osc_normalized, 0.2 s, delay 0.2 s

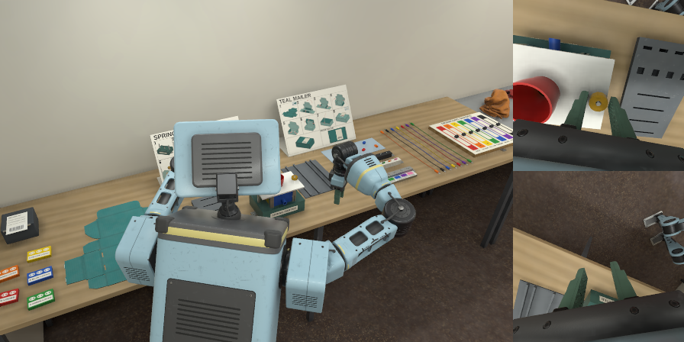R 537 -325 978, -1 0 -100, -96 28 0, 38. L 595 2 941, -1 2 -100, -52 86 2, 33. Base. Camera -747 -271 2002, 80 17 -58, 20 -98 -1

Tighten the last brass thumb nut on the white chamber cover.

[0.000, 0.000, 0.000, 0.000, 0.000, 0.000, 0.31, 0.000, -0.001, -0.004, 0.002, -0.005, -0.287, 0.73, 0.000, 0.000, 0.000]
